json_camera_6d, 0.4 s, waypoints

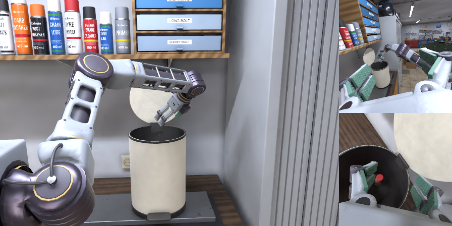R -8 18 1160, -44 56 70, 70 -28 66, 93. L -578 -172 706, 97 2 24, 24 -2 -97, 112. Camera 709, -1 -98 -22
{"right": {"position": [-0.008, 0.018, 1.160], "rotation": [-0.569, -0.778, 0.267, 0.696, -0.284, 0.659], "gripper": 0.093}, "left": {"position": [-0.578, -0.172, 0.706], "rotation": [0.017, -1.000, 0.026, 0.240, -0.022, -0.970], "gripper": 0.112}}

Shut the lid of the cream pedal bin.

{"right": {"position": [0.026, -0.019, 1.175], "rotation": [-0.579, -0.815, -0.024, 0.598, -0.444, 0.668], "gripper": 0.102}, "left": {"position": [-0.579, -0.172, 0.706], "rotation": [0.017, -1.000, 0.025, 0.240, -0.020, -0.971], "gripper": 0.112}}
